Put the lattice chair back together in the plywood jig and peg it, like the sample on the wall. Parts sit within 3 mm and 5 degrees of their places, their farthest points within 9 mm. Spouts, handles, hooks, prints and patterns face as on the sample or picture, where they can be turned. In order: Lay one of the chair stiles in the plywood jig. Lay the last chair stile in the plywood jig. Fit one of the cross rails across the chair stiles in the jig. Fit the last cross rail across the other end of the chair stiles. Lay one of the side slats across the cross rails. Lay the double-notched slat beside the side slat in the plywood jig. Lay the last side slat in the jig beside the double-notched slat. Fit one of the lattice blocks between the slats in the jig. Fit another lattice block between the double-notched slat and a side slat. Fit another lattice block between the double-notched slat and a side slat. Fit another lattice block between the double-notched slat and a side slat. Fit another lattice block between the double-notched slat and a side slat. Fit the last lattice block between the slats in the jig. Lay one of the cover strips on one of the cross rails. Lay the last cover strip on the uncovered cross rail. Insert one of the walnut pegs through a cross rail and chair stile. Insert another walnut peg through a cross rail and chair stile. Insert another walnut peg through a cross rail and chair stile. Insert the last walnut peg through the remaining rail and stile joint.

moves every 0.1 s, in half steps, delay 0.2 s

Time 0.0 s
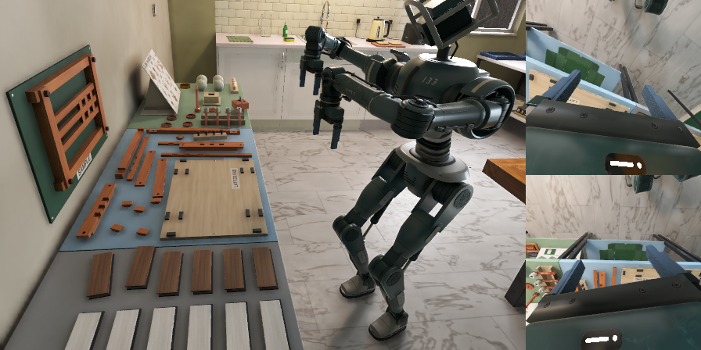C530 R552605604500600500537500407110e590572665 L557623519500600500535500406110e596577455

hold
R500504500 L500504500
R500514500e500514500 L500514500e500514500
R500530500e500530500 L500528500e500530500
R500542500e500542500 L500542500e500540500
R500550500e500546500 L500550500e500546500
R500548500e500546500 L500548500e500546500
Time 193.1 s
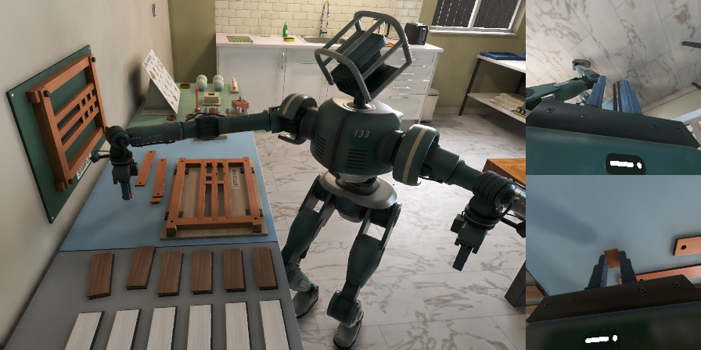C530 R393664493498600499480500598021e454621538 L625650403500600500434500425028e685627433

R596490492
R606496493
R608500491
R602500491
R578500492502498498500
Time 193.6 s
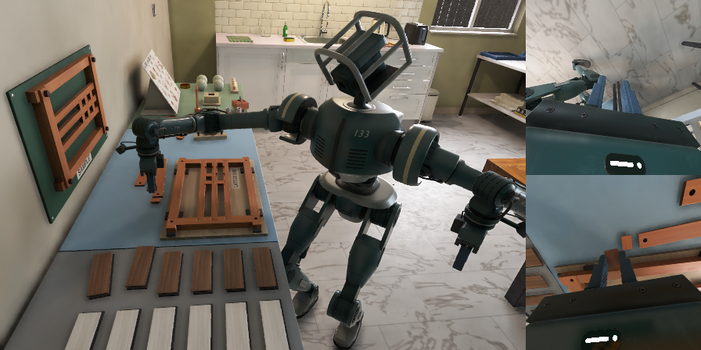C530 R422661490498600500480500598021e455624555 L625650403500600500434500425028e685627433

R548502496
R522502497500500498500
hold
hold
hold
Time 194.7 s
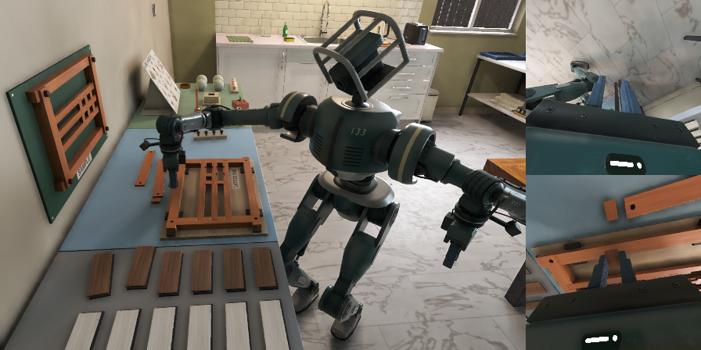C530 R428661507499600500486500599021e458625578 L616650407500600500429500429028e677627434

R502500498 B495495490
B494492485
B489484473
B485479466
B485479468
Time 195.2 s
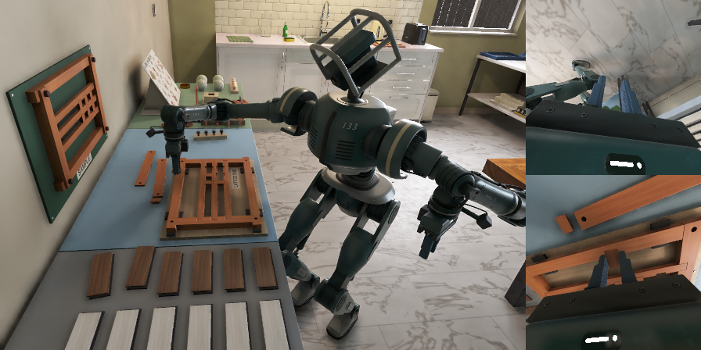C530 R427661527499600501494499600021e461625595 L606650413500600501424500435028e668627435

B489486477
hold
hold
hold
hold
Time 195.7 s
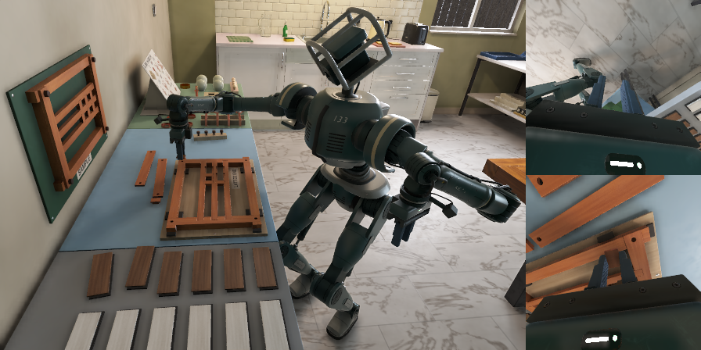C530 R426661550499600500503500600021e465625611 L595650421500600500419500442028e661627437

hold
hold
R510500497500498498500
R525500493498496496500
R552500483493494495500
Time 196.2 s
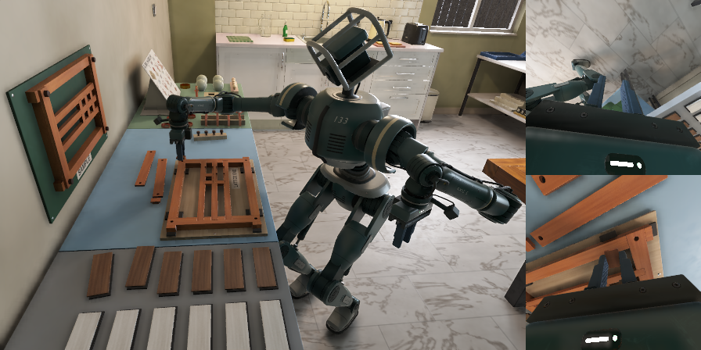C530 R427661549499600500502500600021e465625611 L595650421500600500419500441028e661627437

R578498476489494491500
R593498472487492490500
R599500470486490488500
R601500469486490488500
R595502470486492488500
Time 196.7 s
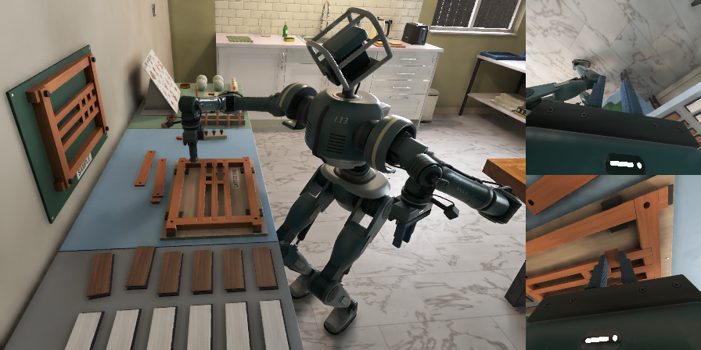C530 R448661542507599491495510599021e468626616 L595650421500600500419500441028e661627437

R578518476489494489500
R554532483491494493500
R529532490
R510524497
R502512500
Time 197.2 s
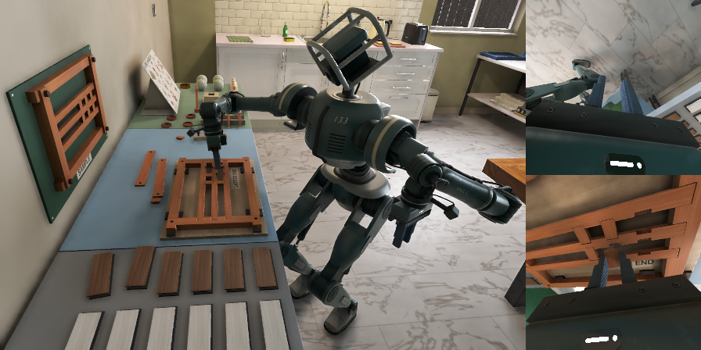C530 R466665537515597483490519598021e470627619 L595650421500600500419500442028e661627437

hold
hold
hold
hold
R498512500
R498522500
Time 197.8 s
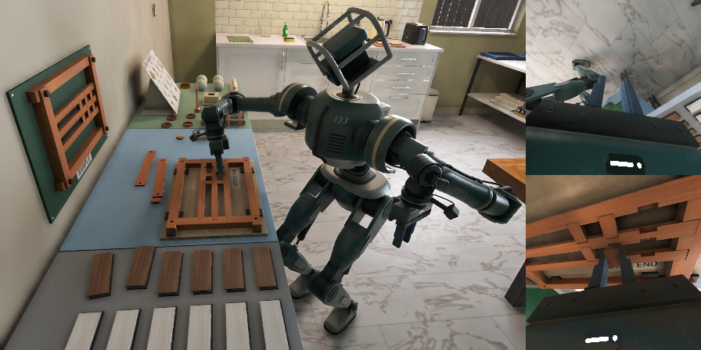C530 R466668537515597483490519598021e470628620 L595650421500600500419500442028e661627437

R496516499500500502500
R492508499499500506500
R492506499498500514500
R492508503498502520500
R493508505498502516500
